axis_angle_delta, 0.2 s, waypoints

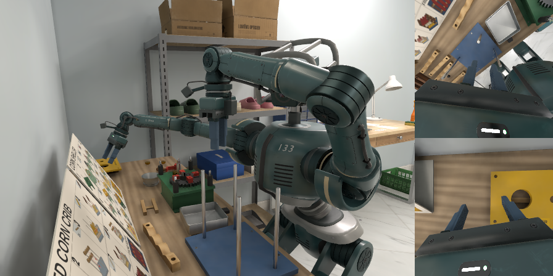R 519 -666 95, 51 5 -86, 14 -99 3, 76. L 331 30 289, 1 0 -100, -86 -50 -1, 30. Base. Camera 675 608 455, -46 -86 -22, -88 48 -2

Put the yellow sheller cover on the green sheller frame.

right position: 1.0 -2.9 -0.3; rotation: 0.16 -0.52 -0.84 9.0
left position: 0.0 0.0 -0.1; rotation: 0.47 -0.88 0.08 0.5
base: 0.0 0.0 0.0
